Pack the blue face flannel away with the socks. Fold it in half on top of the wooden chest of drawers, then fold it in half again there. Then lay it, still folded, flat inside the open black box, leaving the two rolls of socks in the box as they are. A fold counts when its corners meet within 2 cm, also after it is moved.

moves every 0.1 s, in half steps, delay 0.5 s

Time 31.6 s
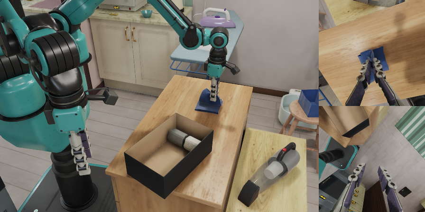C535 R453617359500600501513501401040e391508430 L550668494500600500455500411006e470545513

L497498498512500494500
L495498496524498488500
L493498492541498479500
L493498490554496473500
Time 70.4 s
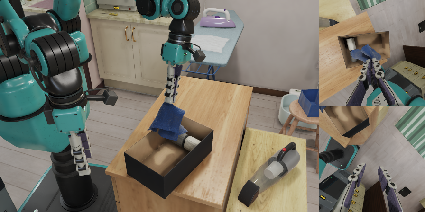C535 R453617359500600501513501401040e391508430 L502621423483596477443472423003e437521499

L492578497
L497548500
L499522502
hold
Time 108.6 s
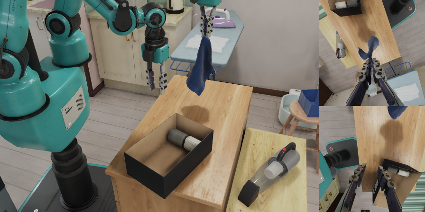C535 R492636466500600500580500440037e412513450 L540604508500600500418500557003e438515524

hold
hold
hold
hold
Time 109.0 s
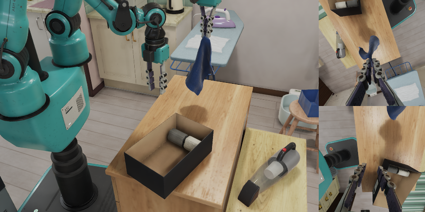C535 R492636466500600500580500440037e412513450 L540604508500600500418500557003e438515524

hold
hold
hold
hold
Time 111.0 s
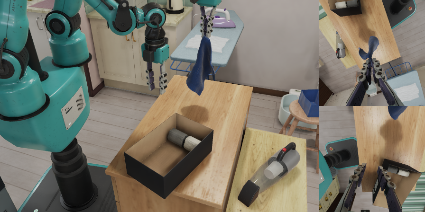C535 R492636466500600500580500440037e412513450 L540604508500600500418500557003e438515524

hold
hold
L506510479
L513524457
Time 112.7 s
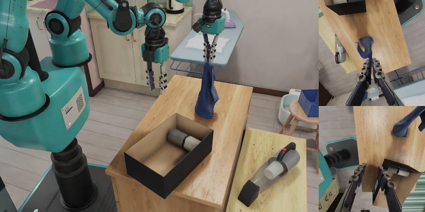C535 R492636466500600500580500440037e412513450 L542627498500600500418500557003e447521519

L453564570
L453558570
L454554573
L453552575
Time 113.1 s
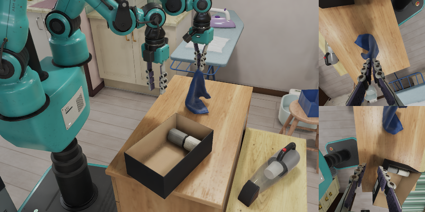C535 R492636466500600500580500440037e412513450 L535641509500600500418501557003e448522522

L453552575
L454552573
L453552570
L458546564
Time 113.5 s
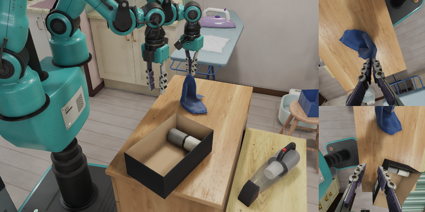C535 R492636466500600500580500440037e412513450 L527652521500600500418501557003e451523526

L464538553
L476522534
L487508517
hold
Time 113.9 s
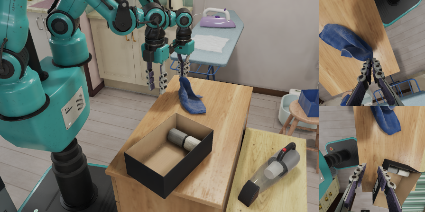C535 R492636466500600500580500440037e412513450 L520662534501600500418501557003e454526532

hold
hold
R506500502 L498516503
R512502507 L495532506500500500519
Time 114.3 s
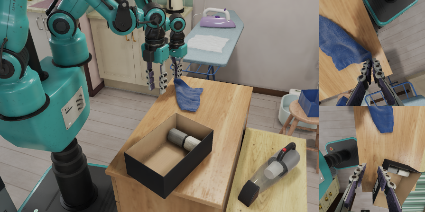C535 R492636466500600500580500440037e412513450 L514669543500600500418501557003e458529537

R517504511 L495530506
R520506513500498500500 L498508503500500500523
R536516522500490500500 L500460497
R556528536503480500500 L507422490500496500505
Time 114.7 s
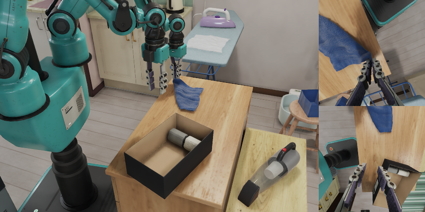C535 R492636466500600500580500440037e412513450 L513670544500600500418500557003e458529537

R577546551503472502500 L534414473500486503500
R590560560505468504500 L565430454504476505505
R597570564504468505500 L590456438504468505500
R594576562504472505500 L603478433504466505500
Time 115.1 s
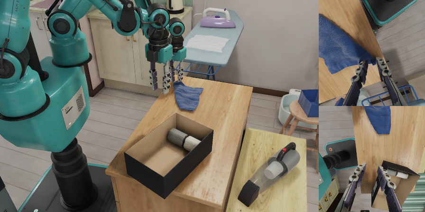C535 R495638468499600500581500441037e415514451 L513674545500600500418500557026e461532538

R580580554502480504500 L596502438502472504500
R565582543502488501500 L585522449503482502500
R551576532503494500500 L568532461502490501500
R537564524 L552534472
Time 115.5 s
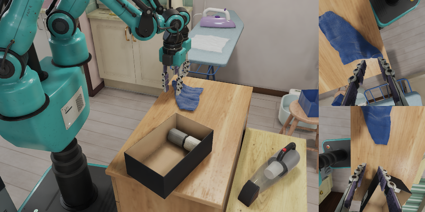C535 R508646476498600501589502454037e427521455 L519661541498600501413498550037e455526536

R520540513 L531522483
R508518506 L515510491
hold
hold
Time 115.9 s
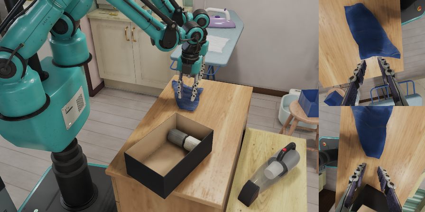C535 R522660485495600501593506464037e443536461 L535663531495600502407494536037e462532530

hold
hold
R500512503498506499500 L494512498
R501526506498514499500 L492526497500502497500
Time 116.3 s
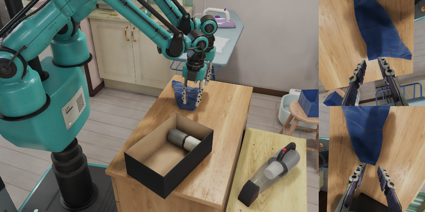C535 R526667488495600502594506465037e449544463 L541667529494600502406494535037e467539529

R501536506 L492536497
R500538503500510500500 L495538496
R499536502 L497536498
R497532500 L497532498
R498520499 L498520499
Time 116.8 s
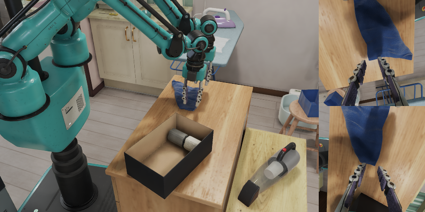C535 R526667488495600502593505464037e449544463 L541667528495600502406494535037e467539529

R498508499
hold
L498502499
hold
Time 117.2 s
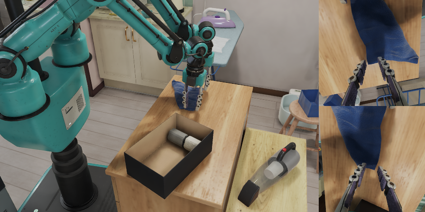C535 R526674489495600502591505459037e452549465 L540674528496600502407495536037e470542528

hold
R496500499500500500488 L496500499500500500488
R492500501500500500476 L492502501500500500475
R490502503 L490502503
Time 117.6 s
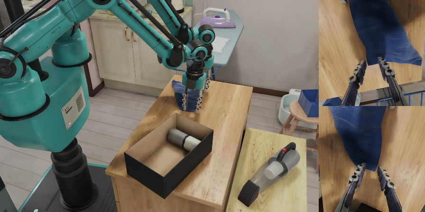C535 R526676489495600502591505458037e453551465 L540676528496600502407495536037e472544528

R488502503498500499464 L488504503498500499464
R490504503 L489504504
R490506503 L489506504
L490506503
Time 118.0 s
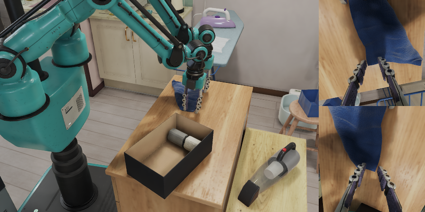C535 R526677489495600502591505458037e453551465 L540676528495600502407495536037e472544528

hold
hold
hold
R492482501 L492484504
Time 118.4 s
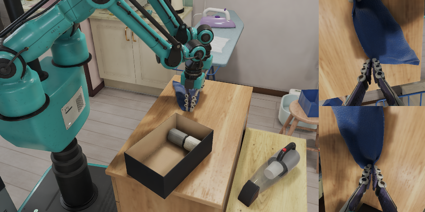C535 R525677490495600502591505458003e452550465 L539677529496600501407495536003e471544529

R488458503 L488460506
R483430502 L484430508
R479412501 L482410507
R480414500 L482412507
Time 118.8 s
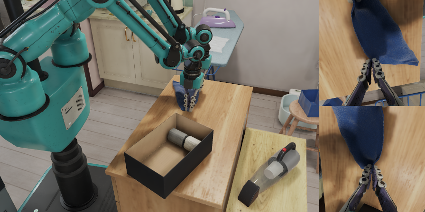C535 R524677490496600502591505458003e452550466 L538677529496600501407496536003e471543529

R484428501 L488428506
R490454500 L494454505
L496476502
R497490498
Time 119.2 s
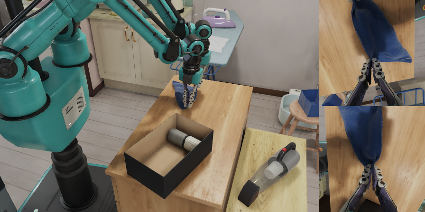C535 R523670490495600501591505458003e450546465 L536670530495600501407495536003e468540529

hold
hold
hold
hold
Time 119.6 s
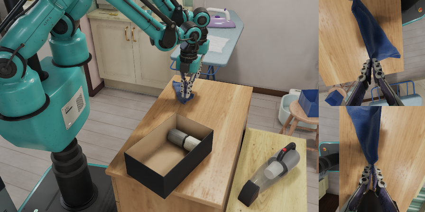C535 R520660491496600502591505458003e444538464 L535660531495600501407495536003e461532530

R507474498501492498500 L506474502501496498500
R517450501500486497500 L515450504501490496500
R532418502498478496500 L526418505501484496500
R542398505498474493500 L534398506500480493500
R556388506498472493500 L544386509500482493500
R567386508499476494500 L553386510500484493500
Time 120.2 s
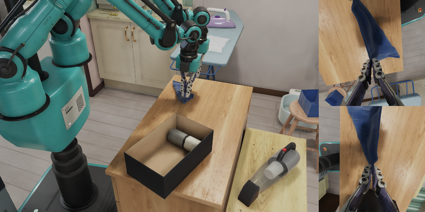C535 R520659491496600502591505458003e443537464 L534659531495600501407495536003e460531530

R577392509 L561392512
R583402511500490497500 L563402513500494497500
R574420509 L557420511
R558438507 L545440510
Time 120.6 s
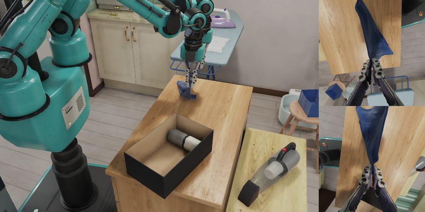C535 R526646491498600501595503469003e441534463 L539646532497600501404497528003e456527530

R533460503 L526462505
R514478501
hold
hold
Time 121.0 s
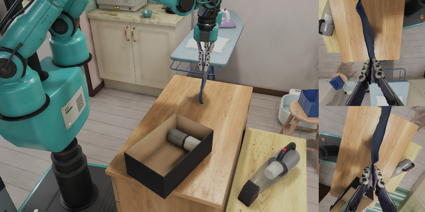C535 R539629493499600500597501478002e441535463 L549629534499600501402499522003e452524531

L498496499
hold
hold
hold
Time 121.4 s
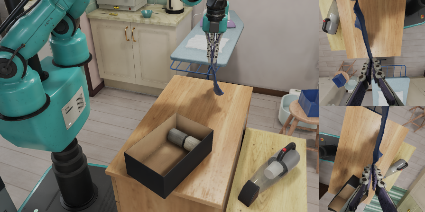C535 R545623494499600500598501478002e444538463 L554623535500600501402499522003e454525532

hold
hold
hold
hold
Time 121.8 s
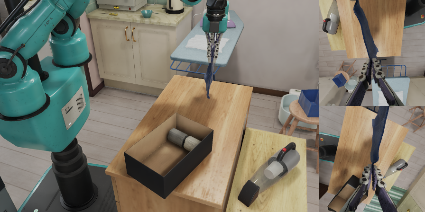C535 R545623494500600500598500478002e444538463 L554623535500600501402500522003e454525532

hold
hold
hold
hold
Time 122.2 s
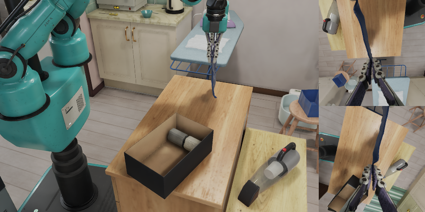C535 R545623494500600500598500478002e444538463 L554623535500600501402500522003e454525531

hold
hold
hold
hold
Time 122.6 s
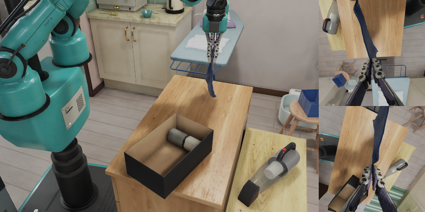C535 R545623494500600500598500478002e444538463 L554623535500600501402500522003e454525531

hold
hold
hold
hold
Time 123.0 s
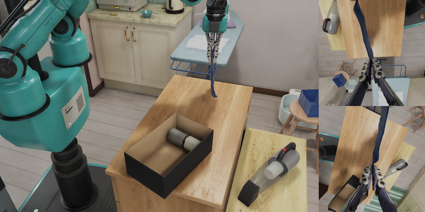C535 R545623494500600500598500478002e444538463 L554623535500600501402500522003e454525532

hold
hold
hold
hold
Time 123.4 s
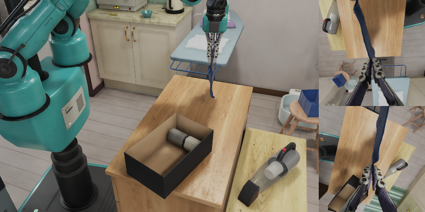C535 R545623494500600500598500478002e444538463 L554623535500600501402500522003e454525531

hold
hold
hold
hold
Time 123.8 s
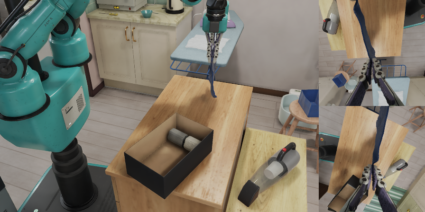C535 R545623494500600500598500478002e444538463 L554623535500600501402500522003e454525531

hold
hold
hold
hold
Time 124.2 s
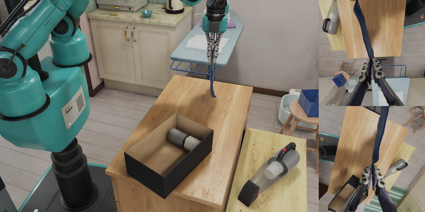C535 R545623494500600500598500478002e444538463 L554623535500600501402500522003e454525531

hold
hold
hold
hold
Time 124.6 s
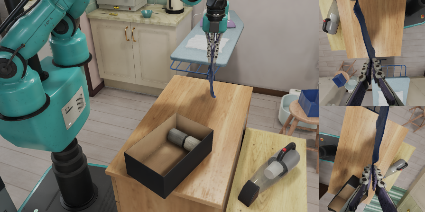C535 R545623494500600500598500478002e444538463 L554623535500600501402500522003e454525531

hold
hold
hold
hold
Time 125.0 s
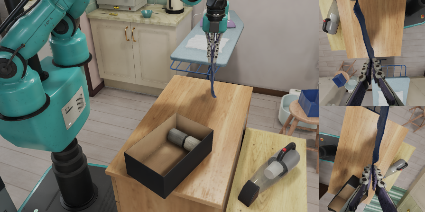C535 R545623494500600500598500478002e444538463 L554623535500600501402500522003e454525531

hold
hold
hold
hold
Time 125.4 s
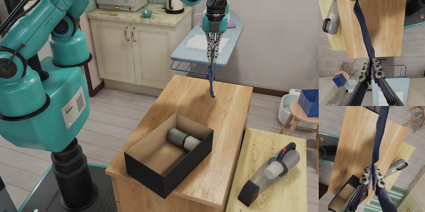C535 R545623494500600500598500478002e444538463 L554623535500600501402500522003e454525531

R504518498 L505518496498498499500
R510540497 L509540495
R499562502 L497562498
R478570506 L477570500
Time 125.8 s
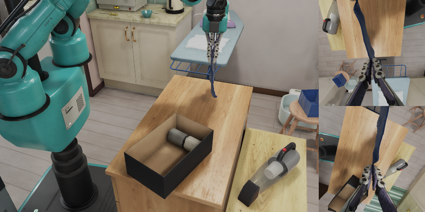C535 R545623494500600500598500478002e444538463 L554623535500600501402500522003e454525531

R451570511 L450570507
R431564515 L430564512
R422562516 L422562516
R419562516 L422562516
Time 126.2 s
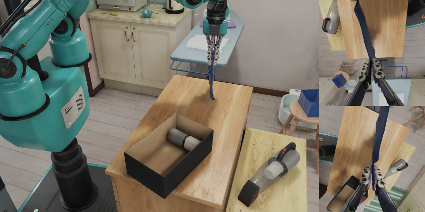C535 R546627494500600500598500478002e446540463 L555627535500600500402500521003e455526532

R421564515 L422562516
R421564515 L421562515
R419564516 L419562516
R421560515 L419560516
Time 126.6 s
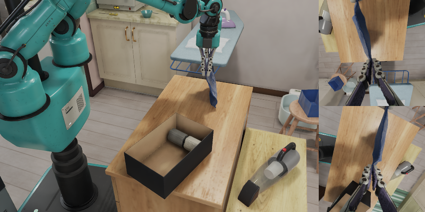C535 R539640496500600500598500478002e445539464 L548640536501600500402501521003e456527532

R429554513 L429554513
R443544512 L443544512
R462526506 L462526506
hold
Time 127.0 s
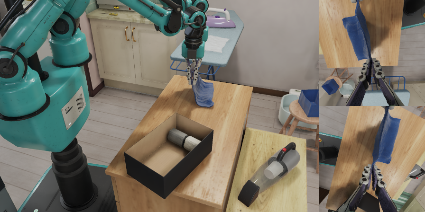C535 R526651499500600500598500478002e441536466 L535651539501600500402501521003e454526533

hold
hold
hold
R524494496500498500500 L519494495500496500500
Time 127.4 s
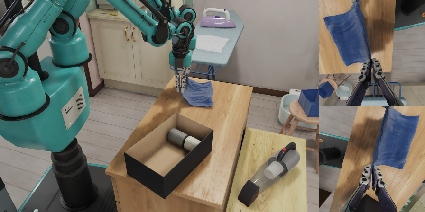C535 R515660501500600500598500478002e440536469 L524660541501600500402501521003e455526535

R550492488500494500500 L540492491500494500500
R582492482501492498500 L569492485500492500500
R601498477501490498500 L586498480501490498500
R601512477501492498500 L587512482500492497500
R589528480501494498500 L580528481500494497500
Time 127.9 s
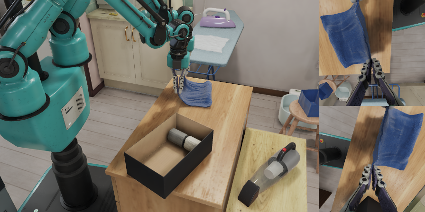C535 R513661501500600500598500478002e440536470 L522661542500600500402500521003e455527535

R573542483 L568540484
R561548486 L559546485
R551546486 L551546486
R543540487 L543540487
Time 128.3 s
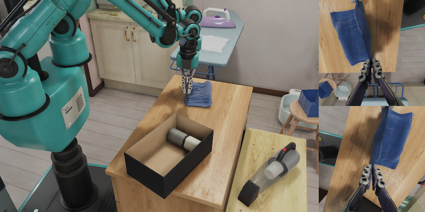C535 R525661499499600500598501482002e445541468 L532661540499600500402499518003e459530534

R527526491 L527526491
R514512495
hold
L498496499
